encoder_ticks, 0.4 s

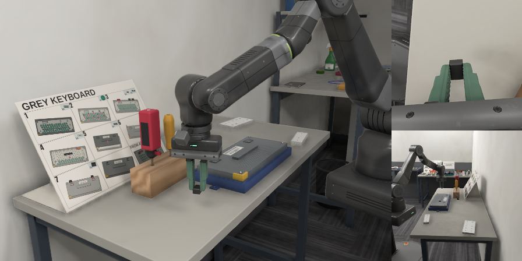R joints -78 49 67 0 64 134, 244 571 76, 0 0 -100, 82 57 0, 17. Torso joints 424. Base. Camera -374 1085 448, 74 -61 -28, -64 -77 -2
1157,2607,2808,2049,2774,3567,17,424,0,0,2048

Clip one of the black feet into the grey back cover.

1242,2539,2917,2051,2733,3574,0,424,0,0,2048
